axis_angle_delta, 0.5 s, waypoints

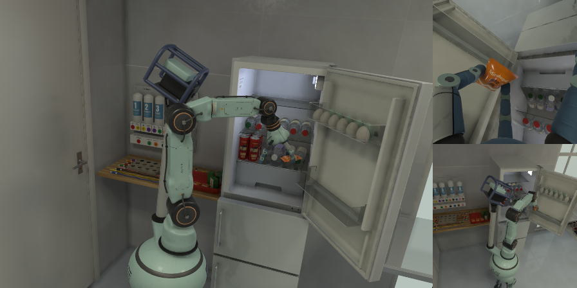R 438 21 469, 51 0 -86, -10 99 -6, 96, tips 0 -45 147, 97 56 127, -8 6 147. Base. Camera -227 -1138 925, 27 91 -31, 96 -26 7

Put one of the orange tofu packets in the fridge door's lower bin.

position: 8.0 0.7 -0.9; rotation: -0.10 0.98 -0.16 2.6; gripper: 9.3; thumb: 0.0 0.2 0.0; index: 0.0 0.0 -0.1; middle: 0.1 -0.3 -0.1
base: 0.0 0.0 0.0
